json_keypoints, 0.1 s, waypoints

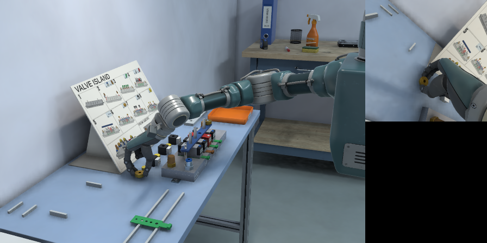R 638 -14 22, 1 1 -100, 100 10 1, 22, tips 15 29 124, 24 65 125, 6 66 125, -10 43 56, -22 41 51. Base. Camera 51 859 556, 42 -84 -34, -89 -45 -1
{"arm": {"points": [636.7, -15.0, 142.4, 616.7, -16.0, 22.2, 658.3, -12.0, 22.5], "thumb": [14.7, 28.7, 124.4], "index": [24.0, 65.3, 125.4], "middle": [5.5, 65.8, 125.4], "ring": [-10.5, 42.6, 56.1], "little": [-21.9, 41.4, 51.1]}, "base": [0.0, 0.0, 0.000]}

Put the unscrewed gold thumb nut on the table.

{"arm": {"points": [636.4, -14.9, 141.7, 615.1, -16.4, 21.5, 659.7, -11.8, 21.9], "thumb": [14.6, 26.5, 124.5], "index": [24.0, 66.2, 125.4], "middle": [5.5, 67.8, 125.4], "ring": [-10.7, 42.8, 55.7], "little": [-20.6, 39.6, 52.7]}, "base": [-0.1, 0.1, 0.000]}
